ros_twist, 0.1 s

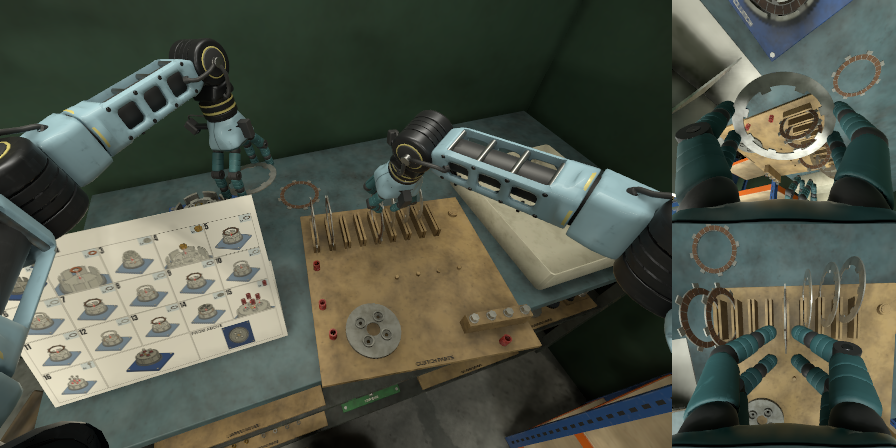R 611 -6 168, 35 16 -92, 33 -94 -4, 15, tips 19 -15 131, 19 16 131, -19 16 131, -19 -16 131. L 586 277 210, -8 -18 -98, 99 -13 -5, 100, tips 19 58 132, 19 -58 131, -19 -58 132, -19 58 132. Base. Head 10 50. Camera 132 16 643, 64 11 -76, 17 -98 0

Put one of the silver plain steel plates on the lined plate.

right_twist: {linear: {x: 0.001, y: -0.003, z: -0.002}, angular: {x: 0.00, y: 0.00, z: 0.00}}
right_gripper: {position: 0.015}
right_thumb: {thumb_x: 0.000, thumb_y: 0.000, thumb_z: 0.000}
right_index: {index_x: 0.000, index_y: 0.000, index_z: 0.000}
right_middle: {middle_x: 0.000, middle_y: 0.000, middle_z: 0.000}
right_ring: {ring_x: 0.000, ring_y: 0.000, ring_z: 0.000}
left_twist: {linear: {x: 0.011, y: 0.177, z: -0.090}, angular: {x: 0.25, y: -0.06, z: 0.25}}
left_gripper: {position: 0.085}
left_thumb: {thumb_x: 0.000, thumb_y: 0.000, thumb_z: 0.000}
left_index: {index_x: 0.000, index_y: 0.000, index_z: 0.000}
left_middle: {middle_x: 0.000, middle_y: 0.000, middle_z: 0.000}
left_ring: {ring_x: 0.000, ring_y: 0.000, ring_z: 0.000}
cmd_vel: {linear: {x: 0.000, y: 0.000}, angular: {z: 0.00}}
head: {pan: 0.00, tilt: 0.00}
